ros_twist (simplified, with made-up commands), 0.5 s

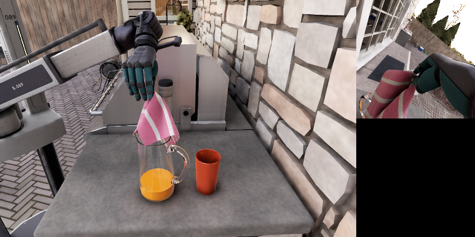R 678 259 355, 27 -22 -94, 52 -78 33, 0, tips 20 48 117, 23 58 122, 5 45 120, -13 48 120, -28 50 106. Camera 1094 -80 564, -60 65 -46, 74 68 -1

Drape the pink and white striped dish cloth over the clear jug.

twist: {linear: {x: 0.000, y: 0.000, z: 0.000}, angular: {x: 0.00, y: 0.00, z: 0.00}}
gripper: {position: 0.000}
thumb: {thumb_x: 0.000, thumb_y: 0.000, thumb_z: 0.000}
index: {index_x: 0.000, index_y: 0.000, index_z: 0.000}
middle: {middle_x: 0.000, middle_y: 0.000, middle_z: 0.000}
ring: {ring_x: 0.000, ring_y: 0.000, ring_z: 0.000}
little: {little_x: 0.000, little_y: 0.000, little_z: 0.000}
